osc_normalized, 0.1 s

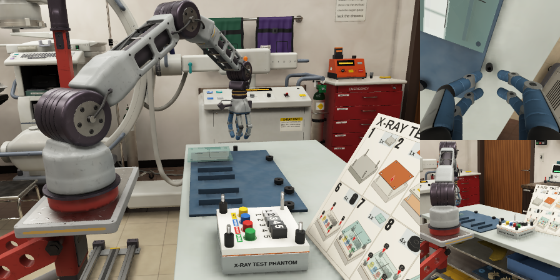R 731 535 67, 0 0 -100, -34 94 0, 26, tips 18 -21 147, 18 21 147, -18 21 146, -18 -21 147. Base. Camera 540 -774 405, 5 96 -26, 100 -6 -3

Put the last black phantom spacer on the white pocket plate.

[-0.005, -0.002, -0.069, 0.000, 0.000, 0.000, 0.59, 0.000, 0.000, 0.000, 0.000, 0.000, 0.000, 0.000, 0.000, 0.000, 0.000, 0.000, 0.000, 0.000, 0.000, 0.000]
